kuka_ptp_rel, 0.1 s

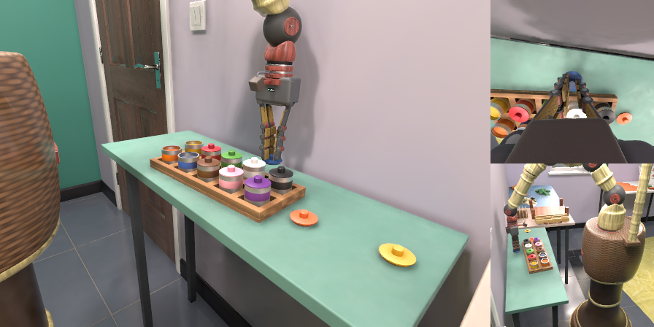R joints 14 37 37 73 0 33 -31, 641 -152 58, 0 0 -100, 28 -96 0, 13. Torso joints 330. Camera 184 -646 275, 56 75 -35, 81 -59 4

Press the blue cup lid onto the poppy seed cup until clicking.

PTP_REL {A1 -0.36, A2 -3.52, A3 0.86, A4 3.28, A5 0.00, A6 -0.61, A7 0.36}
GRIP(9.0)
